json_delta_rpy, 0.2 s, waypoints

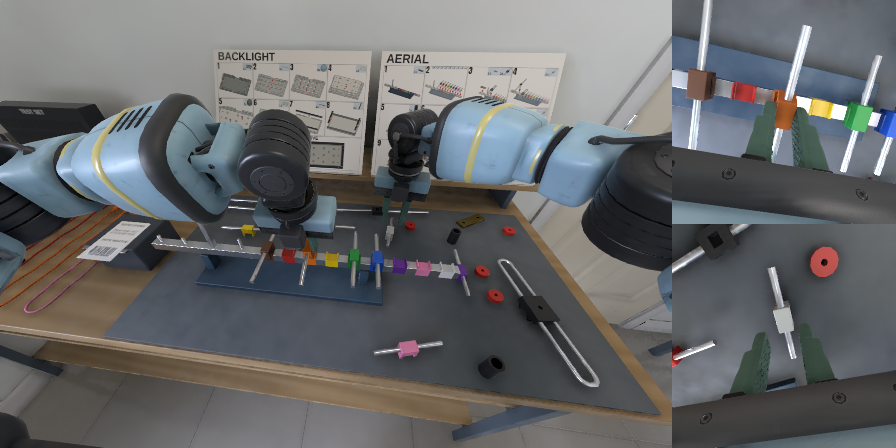R 645 -90 74, 0 1 -100, -17 -98 -1, 29. L 487 89 127, 29 -1 -96, -3 -100 1, 17. Base. Camera 210 8 431, 74 7 -67, 10 -99 0

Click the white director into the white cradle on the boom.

{"right": {"position": {"x": 1.0, "y": -0.2, "z": -4.2}, "rotation": {"roll": 0.0, "pitch": -0.3, "yaw": 0.0}}, "left": {"position": {"x": -0.7, "y": 0.4, "z": 0.2}, "rotation": {"roll": -0.1, "pitch": 0.0, "yaw": 0.1}, "grip": 0.00}, "base": {"forward": -0.1, "left": -0.2, "turn_left": 0.0}}
